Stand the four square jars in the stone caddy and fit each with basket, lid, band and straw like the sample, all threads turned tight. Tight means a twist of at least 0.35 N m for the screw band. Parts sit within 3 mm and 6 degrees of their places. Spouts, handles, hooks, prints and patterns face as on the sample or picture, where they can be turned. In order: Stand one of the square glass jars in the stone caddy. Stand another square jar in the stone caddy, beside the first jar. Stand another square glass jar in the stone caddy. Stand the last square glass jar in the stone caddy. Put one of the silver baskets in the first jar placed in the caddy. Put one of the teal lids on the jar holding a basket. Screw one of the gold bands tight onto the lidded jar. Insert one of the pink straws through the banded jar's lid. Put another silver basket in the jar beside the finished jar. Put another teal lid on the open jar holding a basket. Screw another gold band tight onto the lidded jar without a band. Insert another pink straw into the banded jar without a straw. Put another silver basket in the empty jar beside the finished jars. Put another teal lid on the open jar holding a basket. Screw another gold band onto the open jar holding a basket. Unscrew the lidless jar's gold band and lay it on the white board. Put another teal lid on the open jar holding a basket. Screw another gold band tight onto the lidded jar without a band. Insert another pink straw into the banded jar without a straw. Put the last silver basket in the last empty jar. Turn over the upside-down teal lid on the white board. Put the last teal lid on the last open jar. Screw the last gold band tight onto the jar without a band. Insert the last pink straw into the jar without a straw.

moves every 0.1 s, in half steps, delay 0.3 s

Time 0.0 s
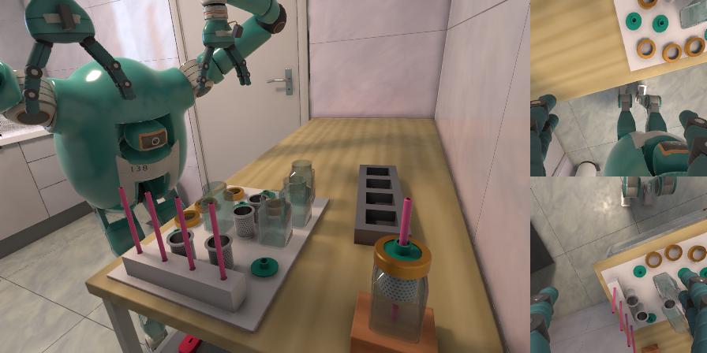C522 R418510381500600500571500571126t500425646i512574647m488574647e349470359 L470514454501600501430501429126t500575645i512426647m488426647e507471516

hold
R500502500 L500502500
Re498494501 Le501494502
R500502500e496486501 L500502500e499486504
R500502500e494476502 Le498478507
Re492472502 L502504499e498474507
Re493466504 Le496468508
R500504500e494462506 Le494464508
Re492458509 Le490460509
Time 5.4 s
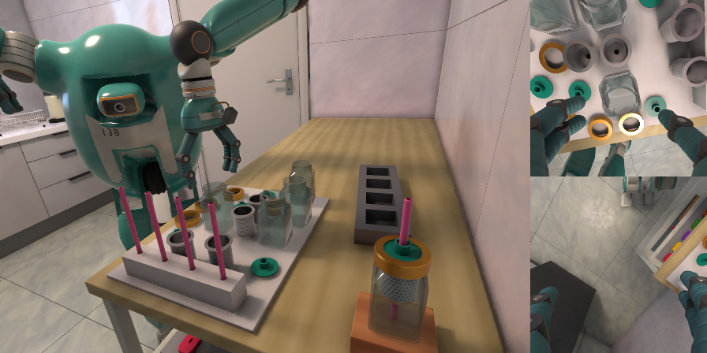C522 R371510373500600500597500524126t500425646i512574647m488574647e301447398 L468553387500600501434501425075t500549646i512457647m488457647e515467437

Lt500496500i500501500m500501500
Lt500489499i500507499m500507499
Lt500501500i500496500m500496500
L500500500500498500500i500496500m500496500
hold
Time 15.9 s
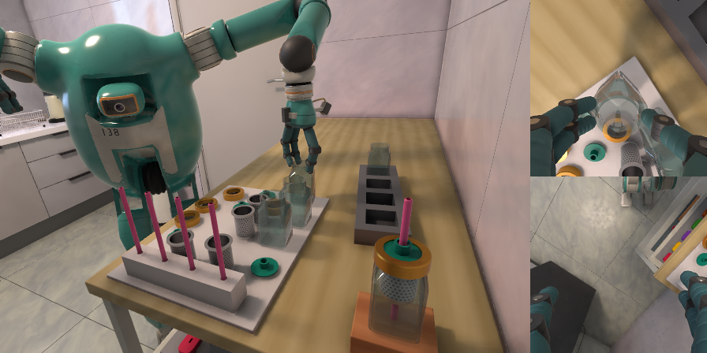C522 R371510373500600500597500524126t500425646i512574647m488574647e301447398 L514558411500600500543500410044t500531646i512470647m488470647e532471477

Lt500485496i500511497m500511497
Lt500479494i500516496m500515496
hold
L502496499t500480494i500516496m500516496
L509482501
L520466502
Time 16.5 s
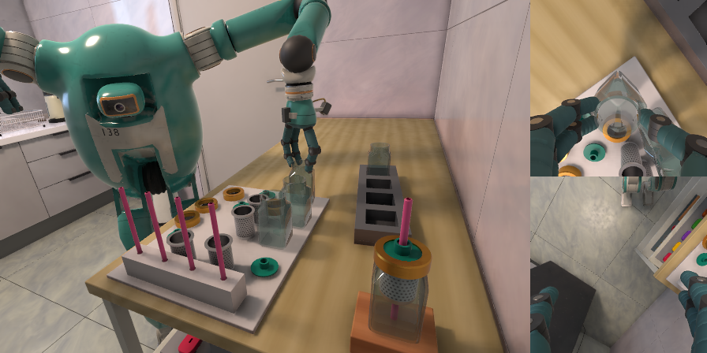C522 R371510373500600500597500524126t500425646i512574647m488574647e301447398 L514558411500600500543500410040t500529645i512472647m488472647e532471477

L547460502
L575460503
L596466504
L607474505
L613480505
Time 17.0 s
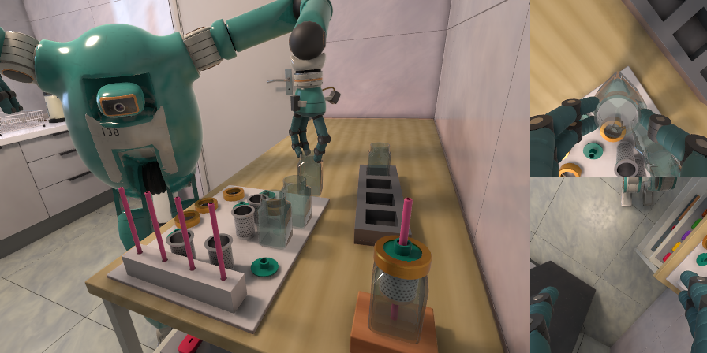C522 R371510373500600500597500524126t500425646i512574647m488574647e301447398 L524550411500600500543500410040t500529645i512472647m488472647e532470482

L611484504499502498500
L598494504
L583504502
L558516502
L534520502
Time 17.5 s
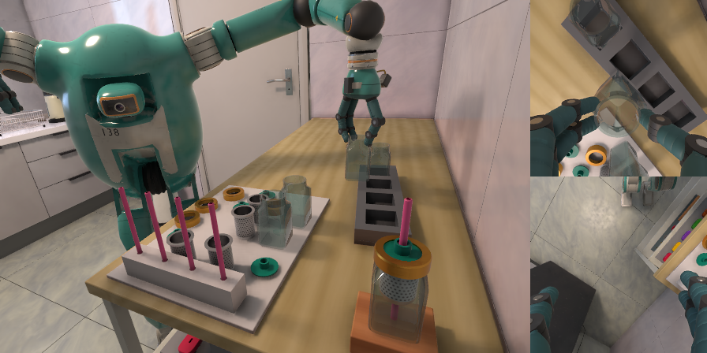C522 R371510373500600500597500524126t500425646i512574647m488574647e300447398 L552546412499600500542500409040t500529645i512472647m488472647e532471482

L515514501
hold
hold
hold
L500500500
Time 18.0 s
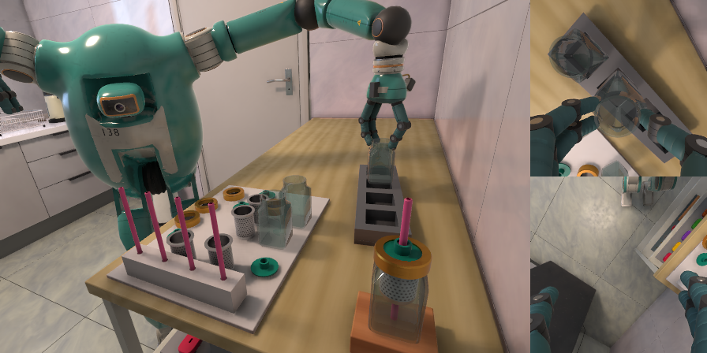C522 R371510373500600500597500524126t500425646i512574647m488574647e300447398 L561549413499600500542500409040t500529645i512472647m488472647e532473479

L500504500
L498508501e499498498
L498510501e501496496
L500510500e499500498
L500512500e503504495
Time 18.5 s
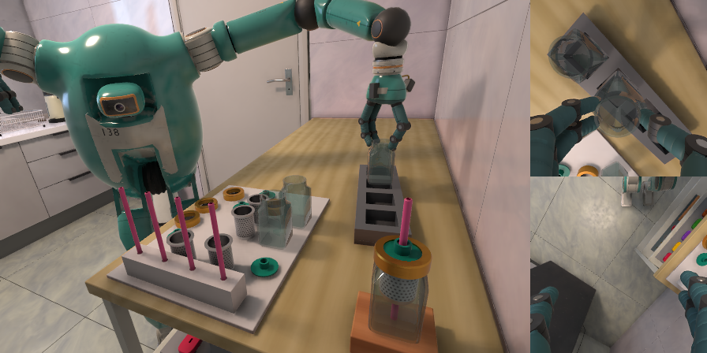C522 R371510373500600500597500524126t500425646i512574647m488574647e301447398 L561550413499600500542500409040t500529645i512472647m488472647e532473479

L499510498e501500497
L499504498
L498508501
L501510502
L500510500
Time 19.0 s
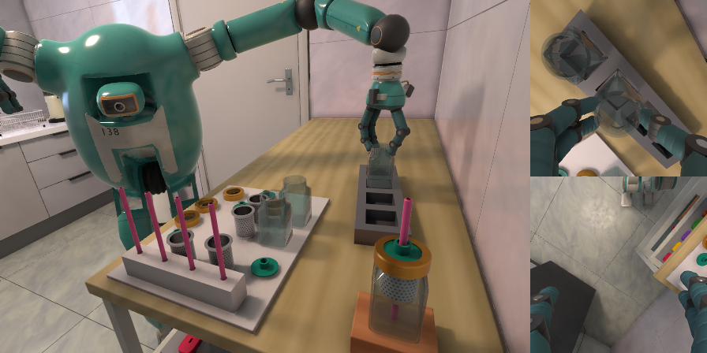C522 R371510373500600500597500524126t500425646i512574647m488574647e301447398 L561553413499600500542500409040t500529645i512472647m488472647e532473478

L500508500
L500508500
L500508500
L500510500
L500508500
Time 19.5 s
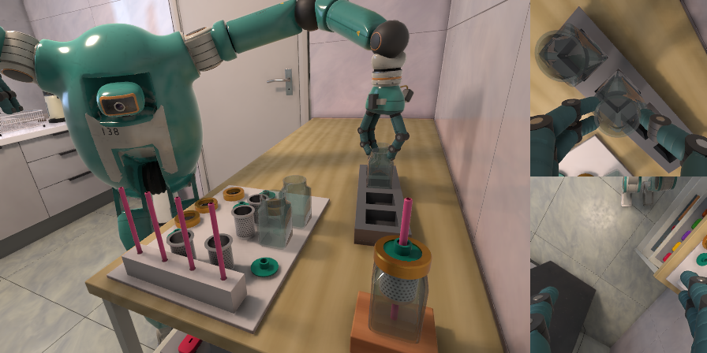C522 R371510373500600500597500524126t500425646i512574647m488574647e301447398 L561556413499600500542500409040t500529645i512472647m488472647e532473477

L500506500
hold
hold
Lt500482495i500515496m500514496
L500500500500498500500t500492498i500507499m500506499
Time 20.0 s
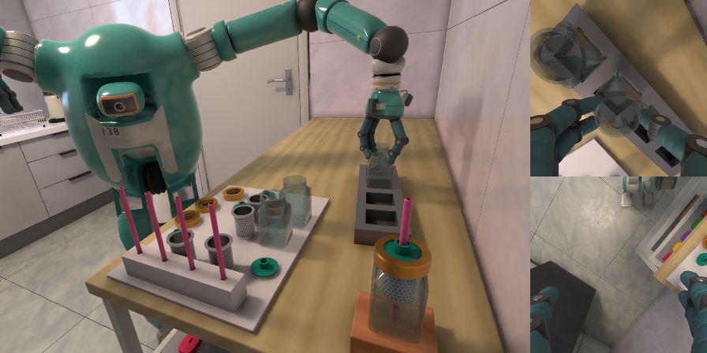C522 R371510373500600500597500524126t500425646i512574647m488574647e301447398 L561558413499600500542500409040t500529645i512472647m488472647e532474477

L500500500500500500500t500501500i500499500m500499500
L500498500t500502500i500498500m500498500
L498480501t500502500i500497500m500497500
L493462498t500503500i500496500m500496500
L465458484500502500500t500509500i500491500m500491500
L434466467500504500500
L412478457500504500500
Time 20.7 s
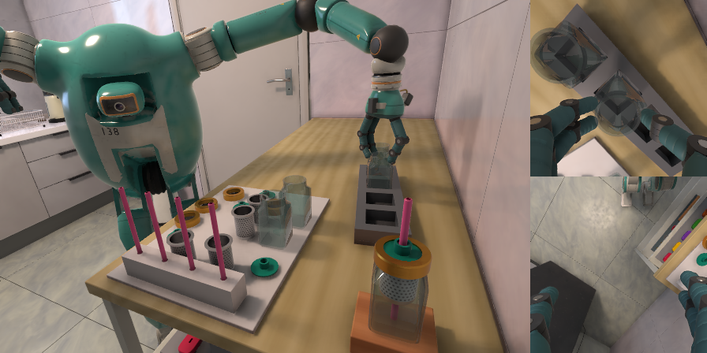C522 R371510373500600500597500524126t500425646i512574647m488574647e301447398 L560555413499600500542500409046t500532645i512469647m488469647e532473478

L400490452500504500500
L395498450501506502500
L395502450501506502500e491490454
L397504449500504500500e488492443
L400506451500504500500
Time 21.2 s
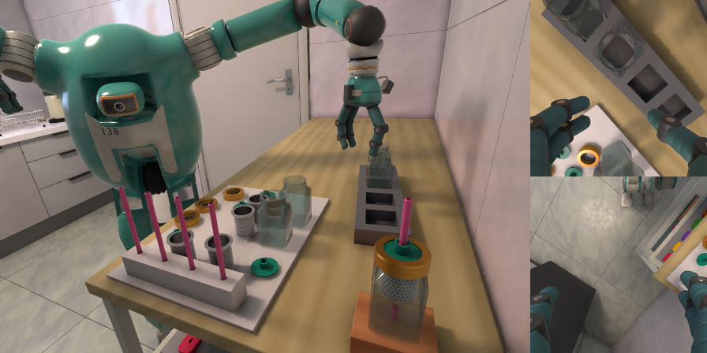C522 R371510373500600500597500524126t500425646i512574647m488574647e301447398 L540549403500600500539500408062t500540645i512461647m488461647e531471473

L410508458501504502500
L423510464501504502500
L443514474
L463516483500502500500
L482510491
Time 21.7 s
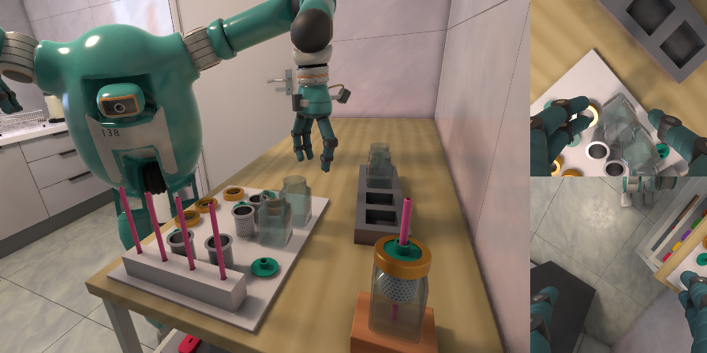C522 R371510373500600500597500523126t500425646i512574647m488574647e300448398 L514550391500600501535501406062t500540645i512461647m488461647e528471459

hold
L500500500
hold
L500504500t500496500i500504500m500504500
L500516500t500495500i500505500m500505500
L500528500t500495500i500505500m500505500
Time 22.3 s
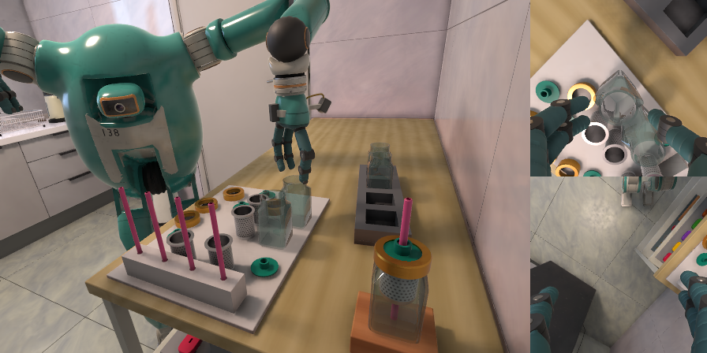C522 R371510373500600500597500524126t500425646i512574647m488574647e300448398 L507553387500600501534501406062t500540645i512461647m488461647e527472455

L500528500t500495500i500505500m500505500
L500518500t500495500i500505500m500505500
L500508500t500495500i500506500m500505500
Lt500495500i500506500m500505500
Lt500495500i500506500m500505500
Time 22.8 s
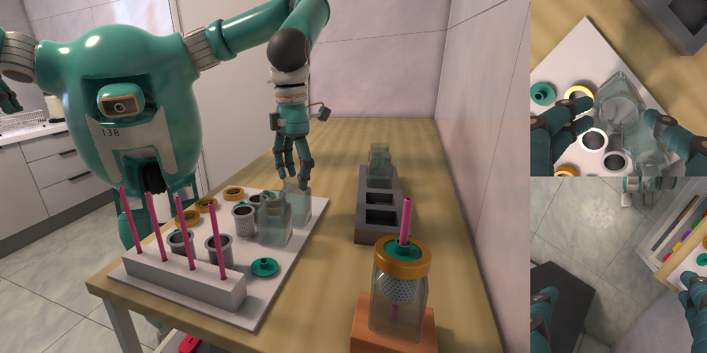C522 R371510373500600500597500524126t500425646i512574647m488574647e300448398 L507558387500600501534501406051t500534646i512467647m488467647e527474454

Lt500499500i500501500m500501500
Lt500492498i500506498m500506498
Lt500484496i500512497m500511497
Lt500479493i500516495m500515495
L500500500m500515496
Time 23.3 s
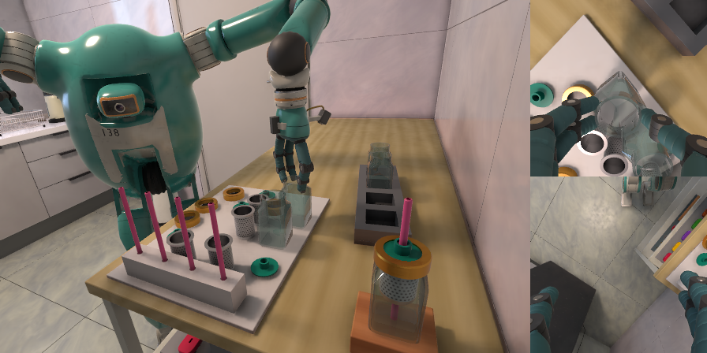C522 R371510373500600500597500524126t500425646i512574647m488574647e300448398 L507558387500600501534501406042t500531646i512471647m488471647e527474454

L502498499t500480493i500517495m500516496
L509482501
L520466504
L546458506500496500500
L575460509500492500500
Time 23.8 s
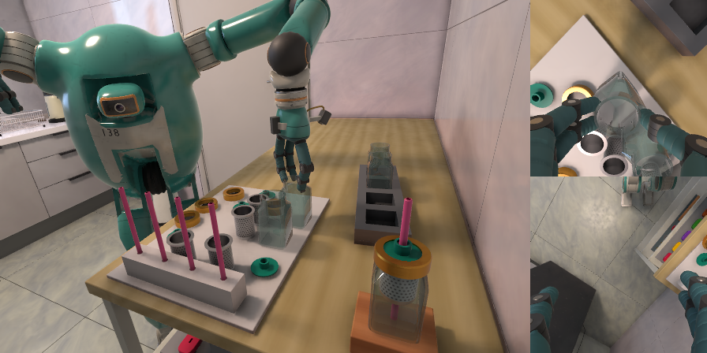C522 R371510373500600500597500524126t500425646i512574647m488574647e300448398 L508557387500600501534501406040t500529645i512472647m488472646e527474454

L597466513500490500500e507490529
L608474515500490500500e507494527
L612478516500490500500e506500517
L609486517500490500500e505506509
L599494514499490498500e503506501
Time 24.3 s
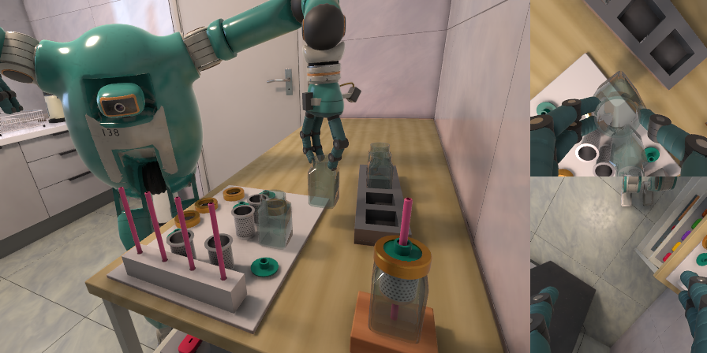C522 R371510373500600500597500524126t500425646i512574647m488574647e300447398 L529547390499600500540501408040t500529645i512472647m488472646e529471462

L582506513501492497500
L557514507
L535520503500496500500
L515516501
L504504501499500498500
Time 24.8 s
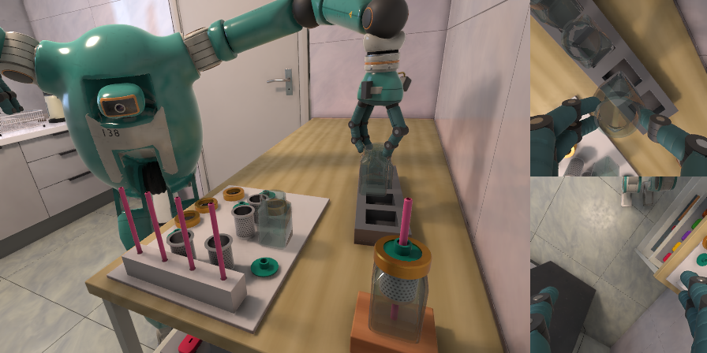C522 R371510373500600500597500524126t500425646i512574647m488574647e300448398 L552547393499600501547501412040t500529645i512472647m488472646e530473462

hold
hold
L498500501
L497504499
L499508498498500501500
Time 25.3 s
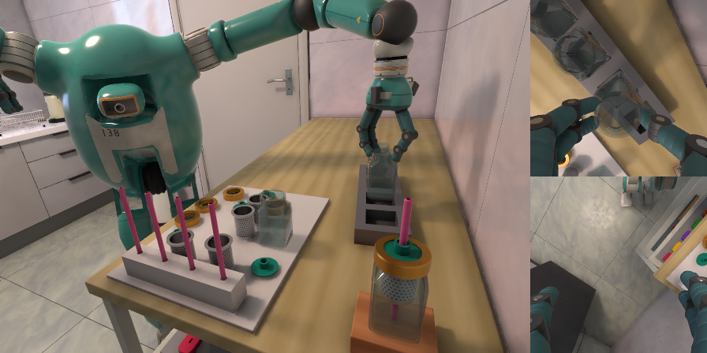C522 R371510373500600500597500524126t500425646i512574647m488574647e300448398 L554549394499600501548501412040t500529645i512472647m488472646e530475461

L500510500
L501510502
L498510501
L497510499
L500508500
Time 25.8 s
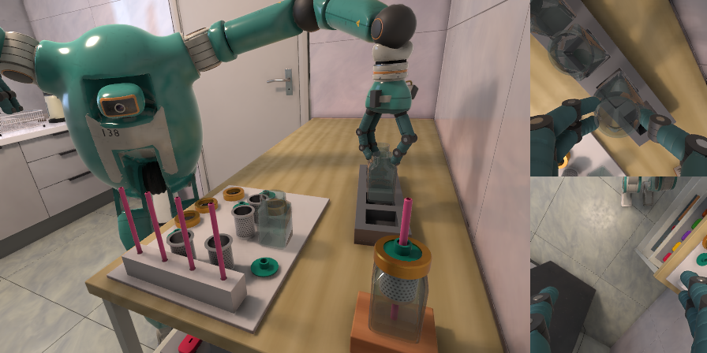C522 R371510373500600500597500524126t500425646i512574647m488574647e300448398 L554552394499600500548500412040t500529645i512472647m488472646e530475462

L500508500
L500508500
L500510500
L500510500
L500508500
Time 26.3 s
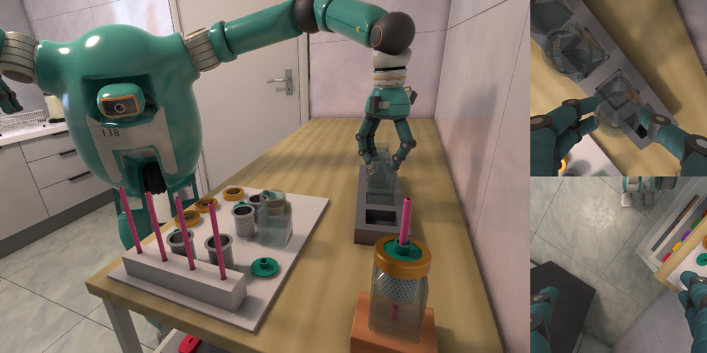C522 R371510373500600500597500524126t500425646i512574647m488574647e300448398 L554554393499600500548500412040t500529645i512472647m488472646e530476461

L500508500
L500508500
L500508500
L500506500
hold
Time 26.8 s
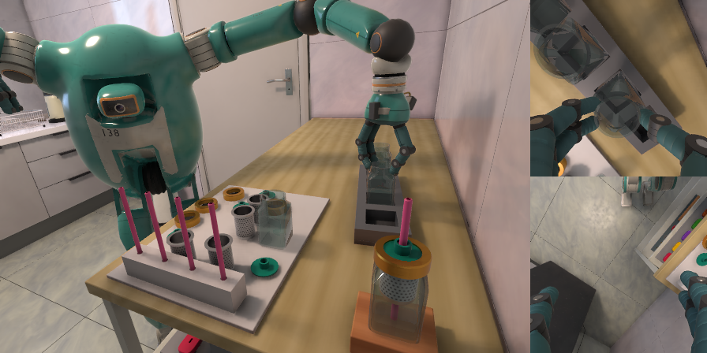C522 R371510373500600500597500524126t500425646i512574647m488574647e300448398 L554557393499600500548500412040t500529645i512472647m488472646e530477461

hold
L500500500500498500500t500483495i500514497m500514497
Lt500493498i500506499m500506499
Lt500501500i500499500m500499500
L498498501t500502500i500498500m500498500
L496482499t500502500i500497500m500497500
